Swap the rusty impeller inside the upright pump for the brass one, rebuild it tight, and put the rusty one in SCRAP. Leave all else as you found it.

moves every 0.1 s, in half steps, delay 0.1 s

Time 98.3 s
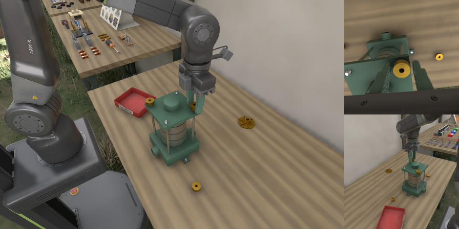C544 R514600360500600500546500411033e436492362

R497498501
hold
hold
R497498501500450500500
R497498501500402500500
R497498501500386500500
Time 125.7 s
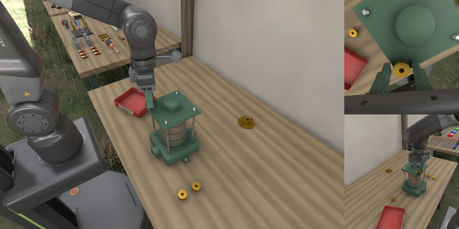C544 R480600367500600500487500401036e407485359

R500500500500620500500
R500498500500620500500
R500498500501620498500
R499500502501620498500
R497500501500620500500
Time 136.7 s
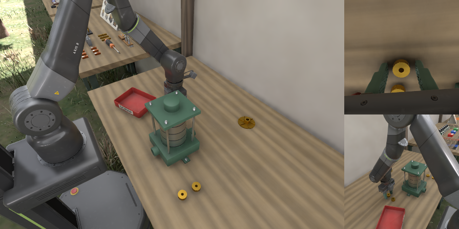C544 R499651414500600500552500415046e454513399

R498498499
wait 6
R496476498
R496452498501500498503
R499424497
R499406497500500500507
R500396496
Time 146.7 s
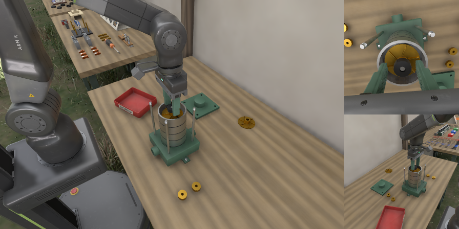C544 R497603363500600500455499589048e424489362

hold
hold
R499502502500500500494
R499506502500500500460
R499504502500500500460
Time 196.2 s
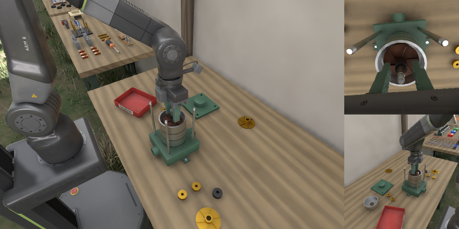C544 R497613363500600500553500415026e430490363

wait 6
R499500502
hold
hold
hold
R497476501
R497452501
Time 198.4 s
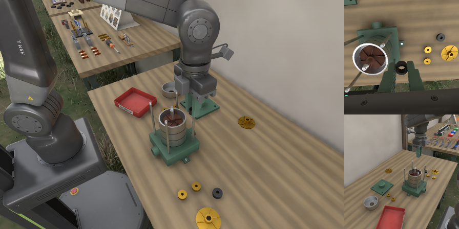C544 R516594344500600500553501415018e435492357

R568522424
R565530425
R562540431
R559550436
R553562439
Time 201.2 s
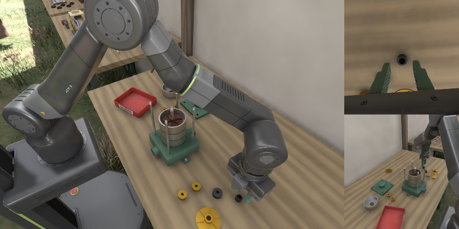C544 R546640311500600500553500415037e480525340

R483396516
R477398524
R470402532500500500503
R461408541
R452416550
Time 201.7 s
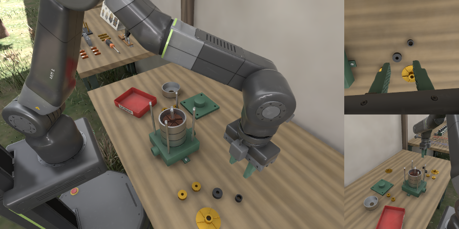C544 R539610319500600500553500415040e462507346

R444428557
R441438564
R436450568
R432460573
R428470576
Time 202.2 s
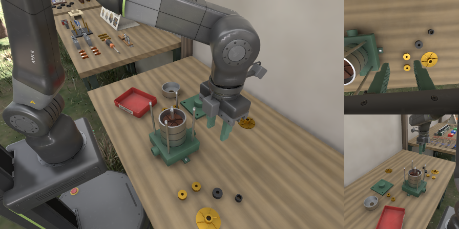C544 R523595336500600500553500415040e442495354

R427478577
R427486577
R431492575
R436500568
R444510561
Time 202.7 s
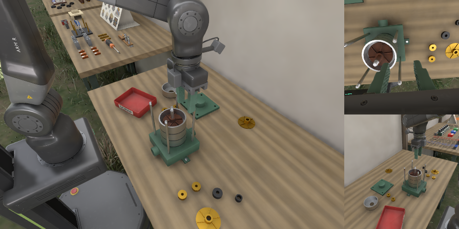C544 R506592354500600499553499415040e426489359

R456530547
R467548535
R482556518
R493554505
R497554501
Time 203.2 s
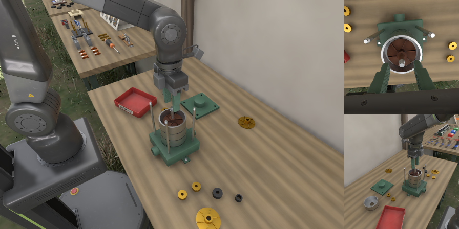C544 R497602364500600500552500415040e422488361

R500554500
R500550500
R500540500500500500460
R497522501
R498506499
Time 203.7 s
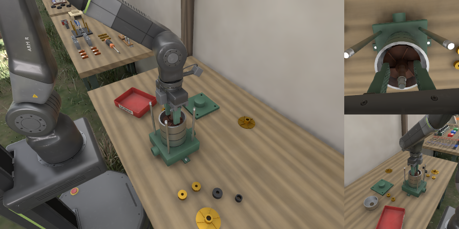C544 R497616364499600500552500415040e432491364

R498500499
hold
hold
hold
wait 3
R497478501
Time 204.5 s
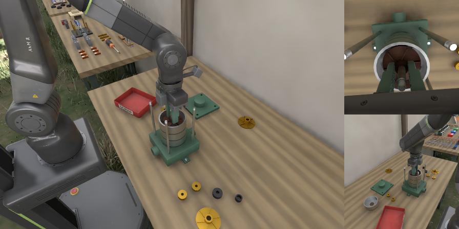C544 R497616364500600500553500415021e432491364

R497456501
R498444499
R500444500
R500444500
R496444503
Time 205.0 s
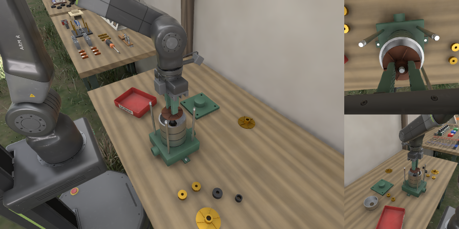C544 R497604364500600500552500415021e425489362

R486442515
R473444531
R460460547
R449480561
R438494574
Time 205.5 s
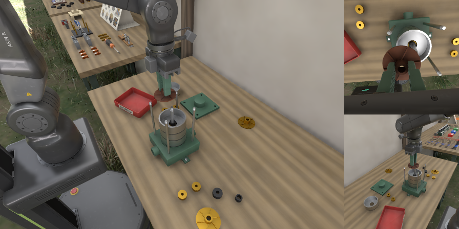C544 R489591373500600499552500415021e410486360

R429500583
R427506586
R427508586
R427512586
R427518586
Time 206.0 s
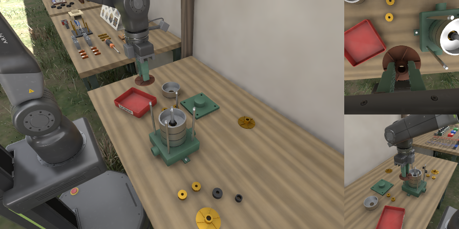C544 R470593396500600499553499415021e401485359

R427528586
R431536584
R436548577
R442562569
R455582553
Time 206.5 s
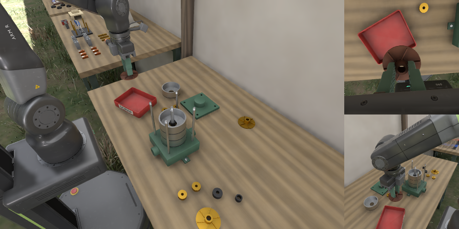C544 R452604417500600499553499415021e404486366

R471594535
R487584516
R498562504
R501534498
hold
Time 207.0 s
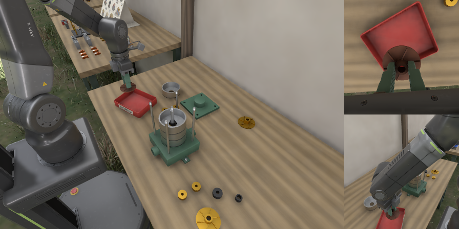C544 R448623422500600500553500415021e411489383

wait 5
R501498498
hold
hold
hold
R505522503
R513544509
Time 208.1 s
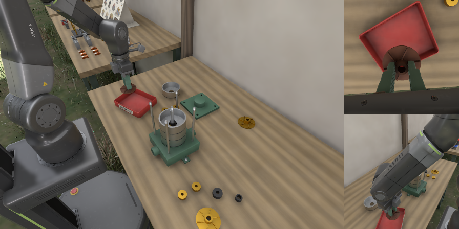C544 R448623422500600500553500415021e412490385

R517554511
R513554509
R508556506501500498500
R505556503
R502554501
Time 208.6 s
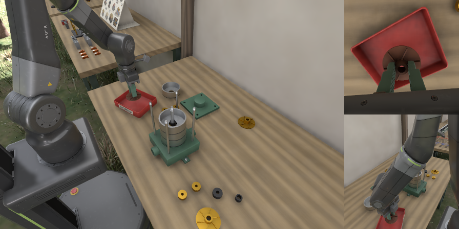C544 R452637425500600500552500415021e419496398

R501546498
R499530497
R499516497500500500521
hold
R500502500
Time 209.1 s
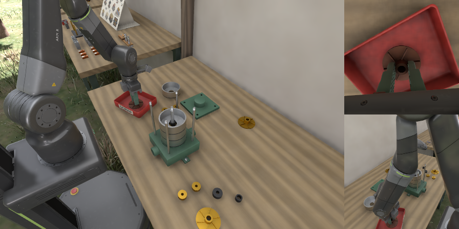C544 R452648425500600500552500415021e424502407

hold
hold
hold
hold
hold
R499472497
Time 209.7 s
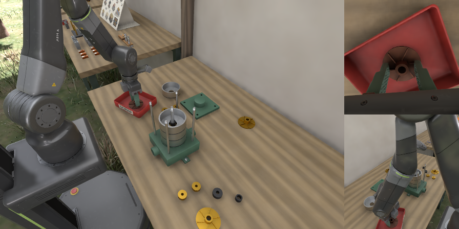C544 R452648425500600500552500415042e425503408

R501442498
R514418494
R530410489
R554416482
R574430477
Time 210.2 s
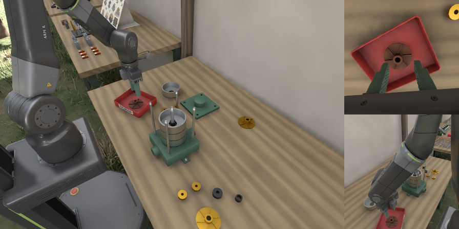C544 R459628423500600500552500415042e419493390

R591448472
R598460471500500500500
R600472470
R601480468
R603484469
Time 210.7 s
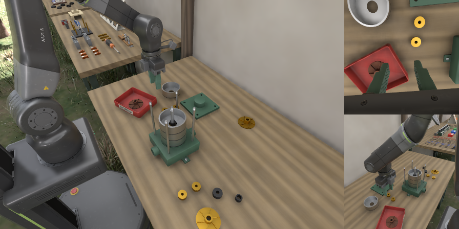C544 R485618415499600500552500415042e428494384

R603488469
R603492469
R604496468
R604498468
R603500469
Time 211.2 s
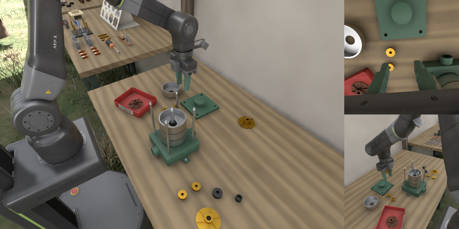C544 R513616407499600500552500415042e444500384

R603500469
R603502469
R601504468
R601508468
R602510471
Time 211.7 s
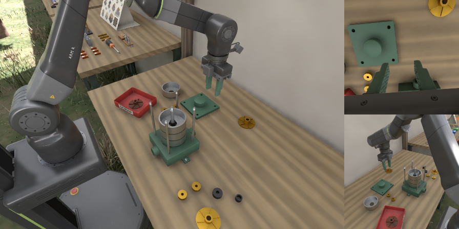C544 R542617399499600500552500415042e463512383

R602514471
R600522470
R596530470
R584546475
R569560479
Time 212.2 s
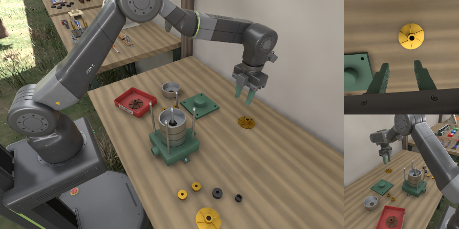C544 R566623392499600500552500415042e479528382

R539562489
R512552495
R497526501
R497508501
hold
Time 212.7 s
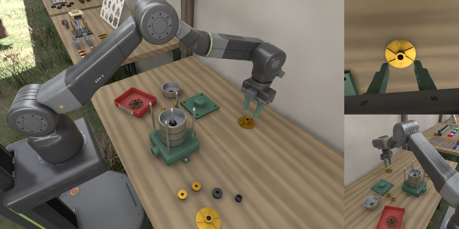C544 R574636390500600500552500415042e488542382

hold
hold
hold
R496496503
R495496502
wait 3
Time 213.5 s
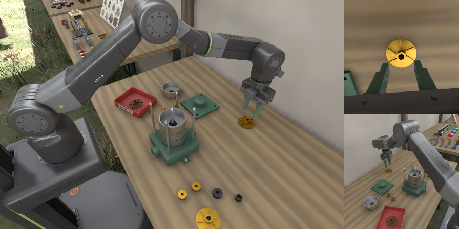C544 R574636390500600500552500415042e488542382

R499522502
R499546502
R499558502
R497550501500500500460
R497530501500500500460
R497508501500500500460
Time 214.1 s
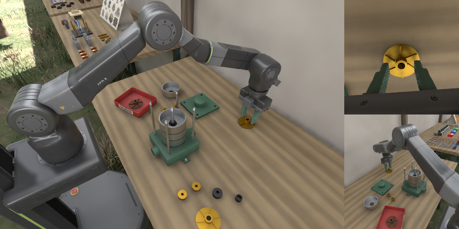C544 R574648390499600500552500415042e491548383

R499498502501500498462
R497496501
hold
hold
hold
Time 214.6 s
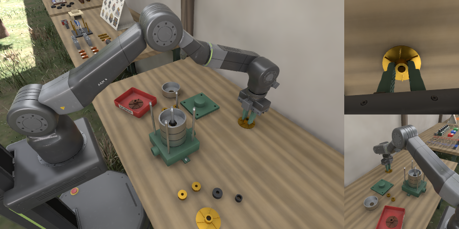C544 R574648391500600500552500415021e491547383

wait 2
R498476499
R498452499
R496422500
R492404498
R484394496
R475396492
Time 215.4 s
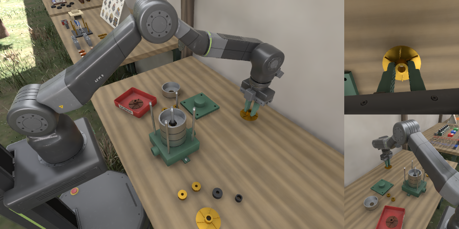C544 R573634390500600500552500415021e487540382

R462400487
R452406485
R440414481
R429424477
R419432474
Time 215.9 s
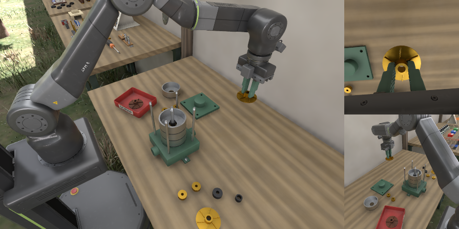C544 R561606386500600500552500415021e470517376

R413442472
R410452470
R406462468
R402470468
R400476467
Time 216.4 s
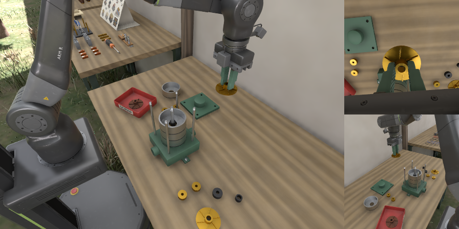C544 R540594379500600500552500415021e453502371

R400482467
R401486465
R404492467
R408496469
R417506474
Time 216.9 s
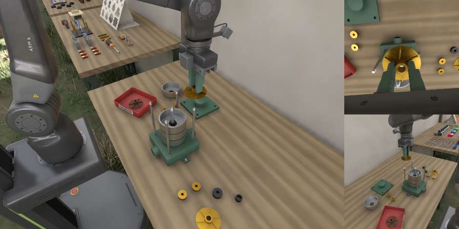C544 R511590369500600500553500415021e426489363

R427518476
R450530484
R471536490
R488524496
hold
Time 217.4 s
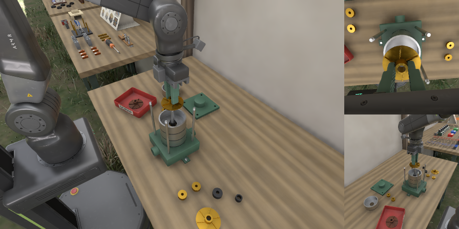C544 R497597364500600500552500415021e420488361

hold
hold
hold
R500500500
hold
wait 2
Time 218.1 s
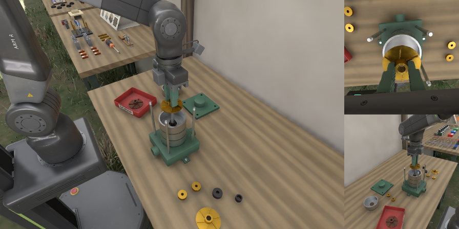C544 R497598364500600500552500415021e420488361

hold
R498500499
R498504499
R498506499
R498508499
R498508499
R498510499
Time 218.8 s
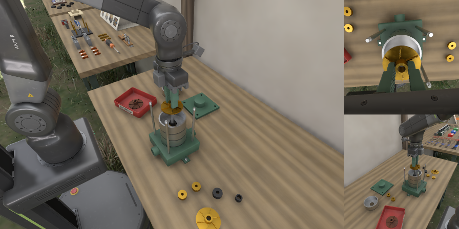C544 R497600364500600500552500415021e421488361

R499510502
R499510502
R498508499
R498508499
R498508499
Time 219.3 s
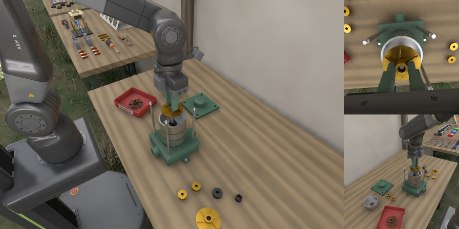C544 R497603364500600500552500415021e423488362

R499508502
R499508502
R497510501
R498510499
R498508499
